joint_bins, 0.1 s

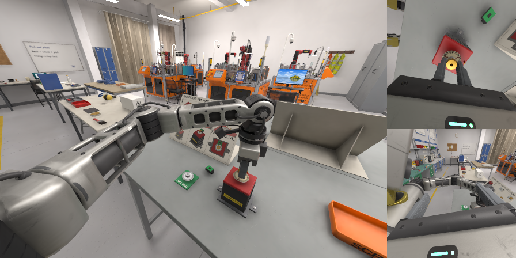R joints 57 31 8 132 -65 80 -6, 271 -106 1299, 7 99 -7, 97 -5 24, 110. L joints 89 21 -80 88 -92 100 165, 465 56 992, 0 0 -100, 99 13 0, 25. Torso joints 403. Base. Camera 121 44 1304, 77 43 -47, 49 -87 0

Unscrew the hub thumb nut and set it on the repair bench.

128 128 128 128 128 128 128 255 127 127 127 127 127 127 128 1 128 128 128 128
